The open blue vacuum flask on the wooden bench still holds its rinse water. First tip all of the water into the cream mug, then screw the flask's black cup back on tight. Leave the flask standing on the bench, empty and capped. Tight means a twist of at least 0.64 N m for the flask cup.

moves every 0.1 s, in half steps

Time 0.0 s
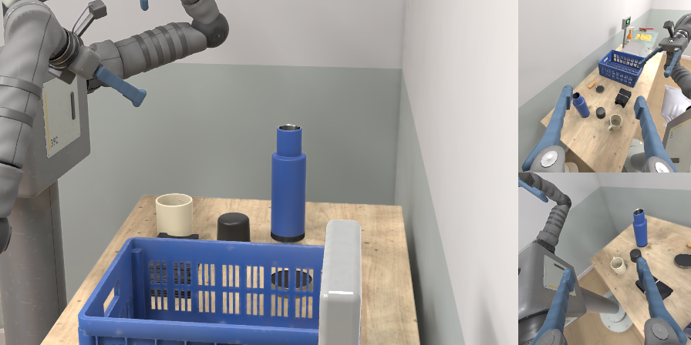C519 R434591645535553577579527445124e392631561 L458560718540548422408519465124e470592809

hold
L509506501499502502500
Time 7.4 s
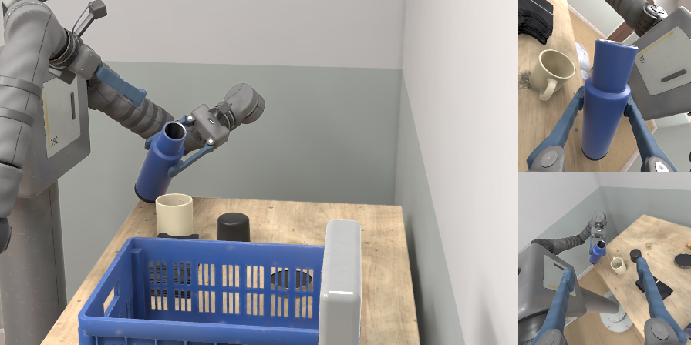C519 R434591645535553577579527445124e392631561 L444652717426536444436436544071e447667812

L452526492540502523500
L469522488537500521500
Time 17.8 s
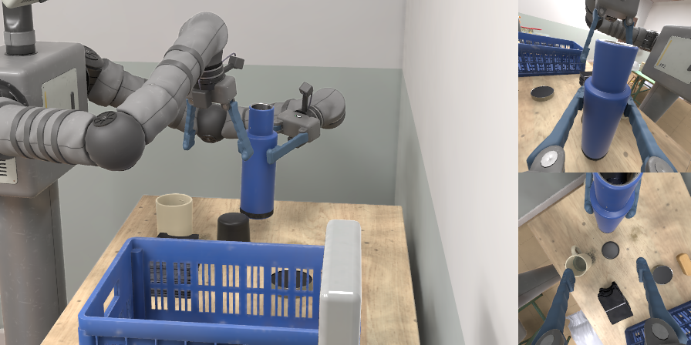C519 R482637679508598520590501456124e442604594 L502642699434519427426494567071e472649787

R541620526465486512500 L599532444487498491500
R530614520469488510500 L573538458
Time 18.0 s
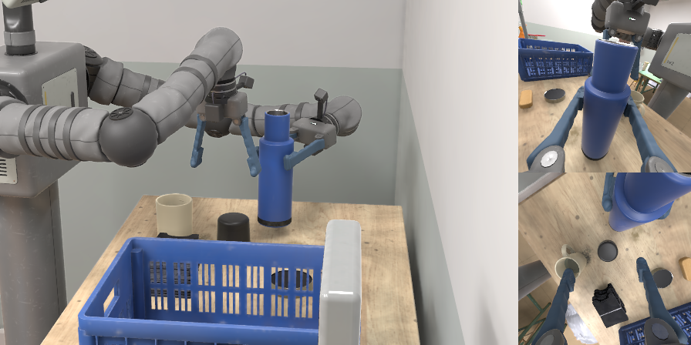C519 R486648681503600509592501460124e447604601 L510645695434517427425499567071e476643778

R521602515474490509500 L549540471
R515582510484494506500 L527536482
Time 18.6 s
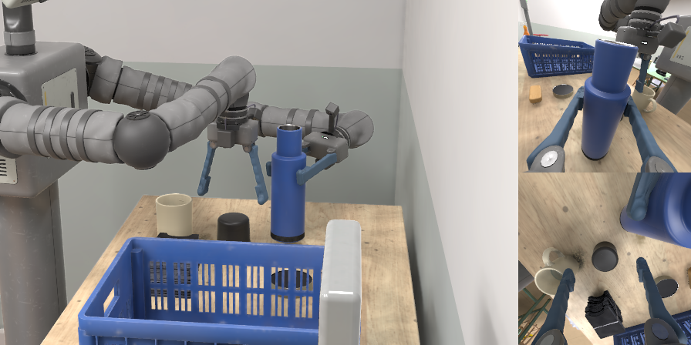C519 R488662683500600500593500463124e451608609 L516651692435518426425499566071e479637768

hold
R500500500
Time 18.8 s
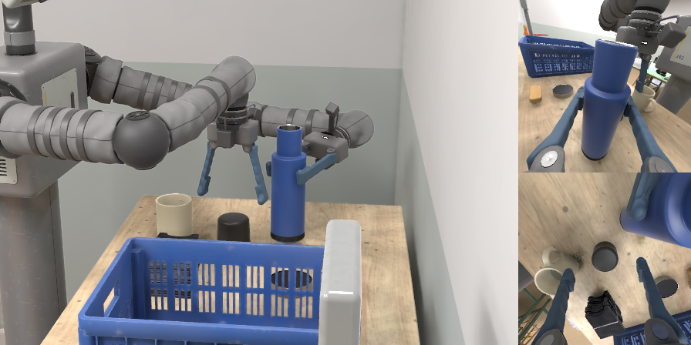C519 R488662683500600500593500463124e451608609 L516651692435518426425499566071e479637768

hold
hold
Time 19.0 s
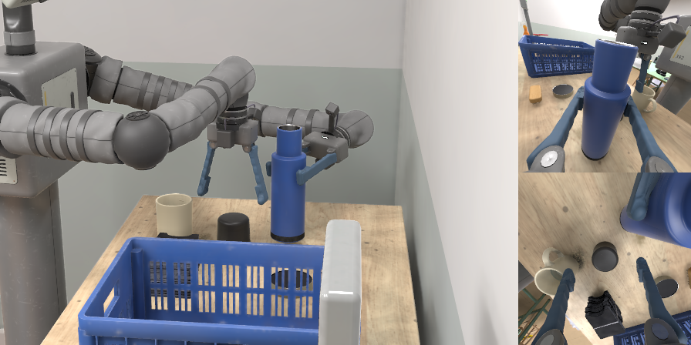C519 R488662683500600500593500463124e451608609 L515651692435518426425499566071e479637768

hold
hold
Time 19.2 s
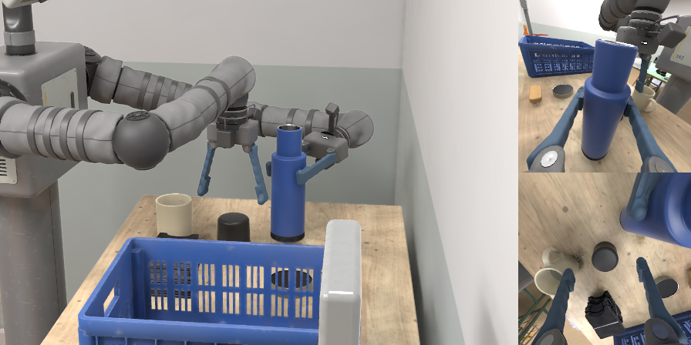C519 R488662683500600500593500463124e451608609 L515651692435518426425499566071e479637768

hold
hold
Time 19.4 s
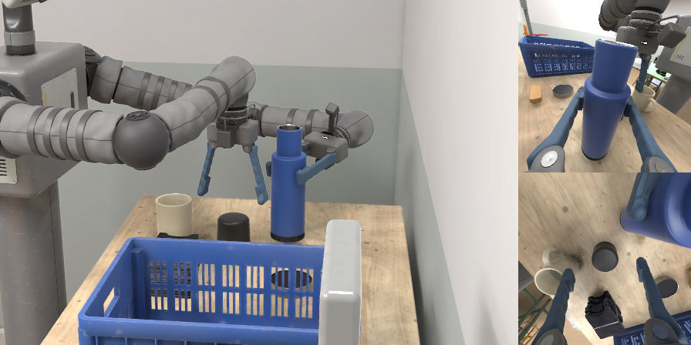C519 R488662683500600500593500463124e451608609 L515651692435518426425499566071e479637768

hold
hold
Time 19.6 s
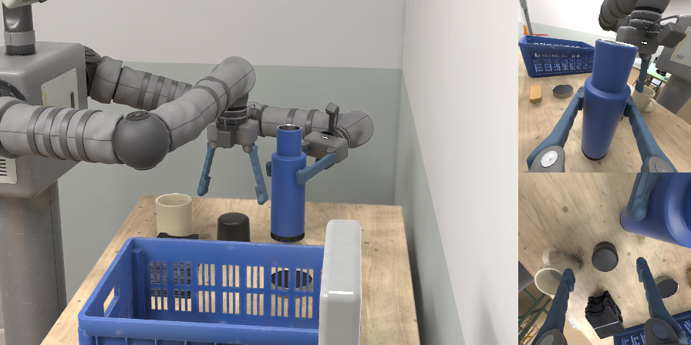C519 R488662683500600500593500463124e451608609 L515651692435518426425499566071e479637768

hold
hold
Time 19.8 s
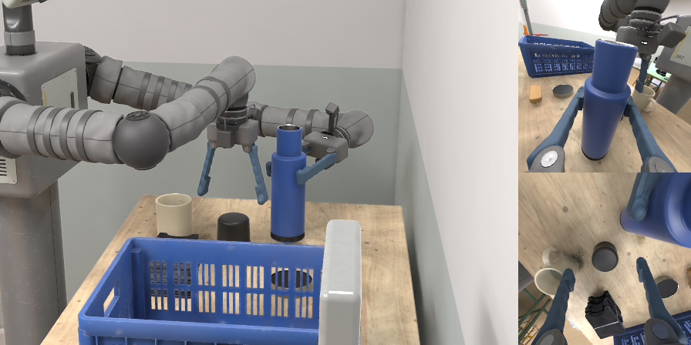C519 R488662683500600500593500463124e451608609 L515651692435518426425499566071e479637768

hold
R500514500500500500479
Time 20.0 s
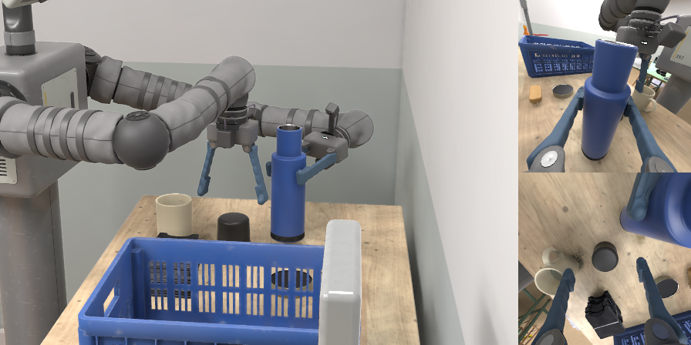C519 R488662683500600500593500463124e451608609 L515651692435518426425499566071e479637768

R500532500
R500558500e498544499
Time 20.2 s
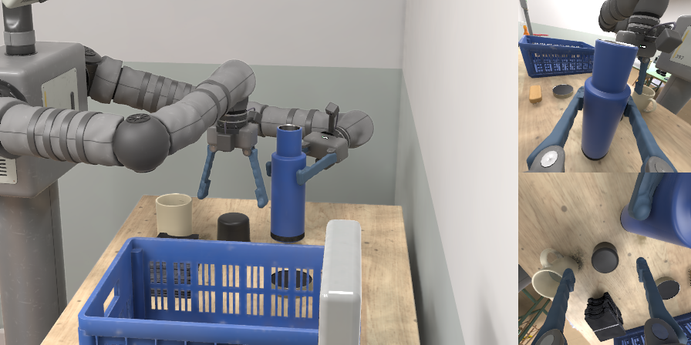C519 R488665683500600500593500463124e451609609 L515651692435518426425500566071e479637768

R502574501e498556499
R500582500
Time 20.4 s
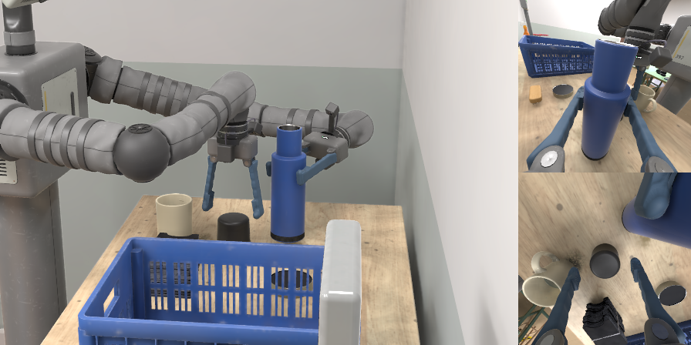C519 R488672683500600500593500463103e451613609 L515651692435518426425499566071e479637768

R500578500
R500564500
